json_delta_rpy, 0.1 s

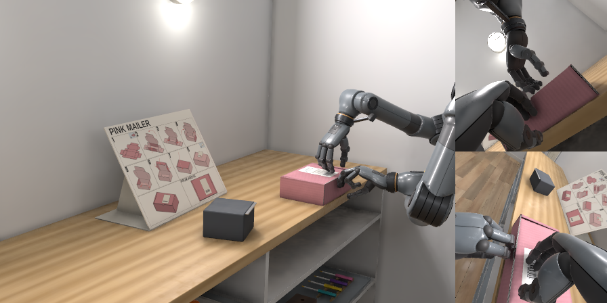R 513 -43 945, -7 -17 -98, 43 88 -18, 36, tips 16 22 124, 26 75 126, 6 73 125, -15 73 121. L 457 4 883, 73 10 -68, -67 -7 -74, 27, tips 16 -25 124, 25 -67 124, 6 -70 125, -13 -41 66. Base. Camera -142 1747 1406, 50 -84 -22, -85 -52 2

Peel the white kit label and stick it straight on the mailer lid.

{"right": {"position": {"x": 6.8, "y": -4.6, "z": 14.2}, "rotation": {"roll": 0.5, "pitch": -0.1, "yaw": -0.8}, "grip": 0.65, "thumb": {"thumb_x": 0.0, "thumb_y": -1.6, "thumb_z": 0.0}, "index": {"index_x": 0.1, "index_y": -1.4, "index_z": 0.0}, "middle": {"middle_x": 0.0, "middle_y": 2.4, "middle_z": -0.1}, "ring": {"ring_x": -0.3, "ring_y": 2.6, "ring_z": 0.1}}, "left": {"position": {"x": 3.6, "y": -0.1, "z": -0.2}, "grip": 0.29}}
